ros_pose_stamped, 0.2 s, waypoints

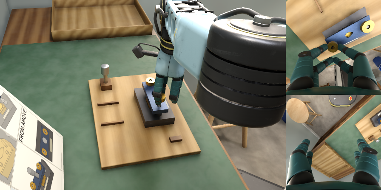R 499 -146 1115, 0 0 -100, 0 100 0, 112, tips 19 -66 131, 19 66 131, -19 66 131, -19 -66 131. L 361 235 902, -1 0 -100, 21 -98 0, 21, tips 18 17 130, 19 -20 131, -19 -7 127, -19 6 127. Camera 179 743 1334, 34 -70 -63, -88 -47 4
right_pose: {position: {x: 0.4993, y: -0.1465, z: 1.1151}, orientation: {x: 0.000, y: -1.000, z: 0.000, w: 0.001}}
right_gripper: {position: 0.1117}
right_thumb: {thumb_x: 0.0186, thumb_y: -0.0659, thumb_z: 0.1312}
right_index: {index_x: 0.0186, index_y: 0.0657, index_z: 0.1312}
right_middle: {middle_x: -0.0186, middle_y: 0.0657, middle_z: 0.1312}
right_ring: {ring_x: -0.0186, ring_y: -0.0657, ring_z: 0.1312}
left_pose: {position: {x: 0.3606, y: 0.2352, z: 0.9019}, orientation: {x: -0.994, y: -0.106, z: 0.004, w: 0.001}}
left_gripper: {position: 0.0207}
left_thumb: {thumb_x: 0.0184, thumb_y: 0.0169, thumb_z: 0.1304}
left_index: {index_x: 0.0186, index_y: -0.0200, index_z: 0.1312}
left_middle: {middle_x: -0.0186, middle_y: -0.0067, middle_z: 0.1267}
left_ring: {ring_x: -0.0186, ring_y: 0.0064, ring_z: 0.1269}

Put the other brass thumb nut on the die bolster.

right_pose: {position: {x: 0.4995, y: -0.1464, z: 1.1149}, orientation: {x: -0.001, y: -1.000, z: 0.000, w: 0.001}}
left_pose: {position: {x: 0.3608, y: 0.2346, z: 0.8963}, orientation: {x: -0.994, y: -0.106, z: 0.004, w: 0.001}}
left_gripper: {position: 0.0062}
left_thumb: {thumb_x: 0.0183, thumb_y: 0.0072, thumb_z: 0.1270}
left_index: {index_x: 0.0186, index_y: -0.0014, index_z: 0.1243}
left_middle: {middle_x: -0.0186, middle_y: -0.0030, middle_z: 0.1249}
left_ring: {ring_x: -0.0186, ring_y: 0.0032, ring_z: 0.1257}
